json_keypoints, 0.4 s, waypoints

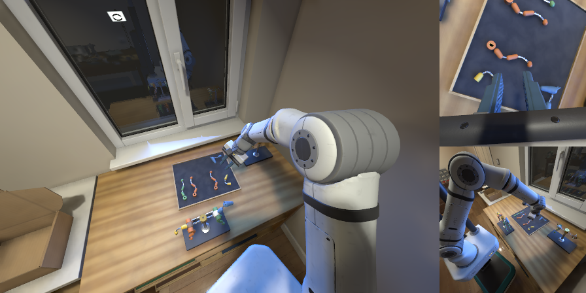R 255 529 959, -38 26 -89, -12 94 32, 26. Base. Head 52 47. Camera -27 212 1547, 42 53 -73, 78 -62 0
{"arm": {"points": [300.4, 497.7, 1065.3, 257.8, 507.2, 951.2, 252.4, 550.0, 965.9]}, "base": [0.0, 0.0, 0.000], "head": [0.900, 0.822]}

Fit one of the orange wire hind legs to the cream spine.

{"arm": {"points": [216.1, 535.1, 1018.9, 225.4, 519.3, 898.1, 197.8, 555.4, 899.8]}, "base": [-0.1, 0.0, 0.000], "head": [0.899, 0.822]}
